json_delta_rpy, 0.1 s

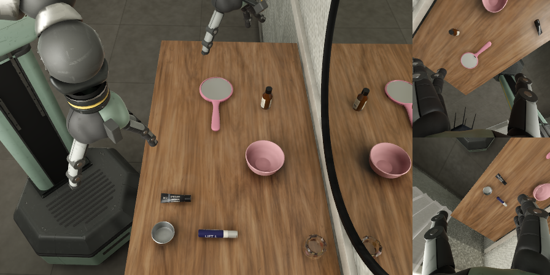R 559 25 1112, 0 0 -100, 0 100 0, 126, tips 0 -75 145, 23 74 147, 0 74 147, -23 74 147. L 436 448 1078, 0 0 -100, 0 -100 0, 126, tips 0 76 145, 23 -101 131, 0 -74 147, -23 -101 131. Camera 925 -91 1639, -43 41 -81, 69 73 0

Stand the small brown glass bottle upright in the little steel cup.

{"left": {"position": {"x": 0.3, "y": 0.6, "z": -1.8}, "rotation": {"roll": 0.1, "pitch": -0.4, "yaw": 0.2}, "thumb": {"thumb_x": 0.0, "thumb_y": -1.9, "thumb_z": 0.0}, "middle": {"middle_x": 0.0, "middle_y": 2.0, "middle_z": 0.0}}}
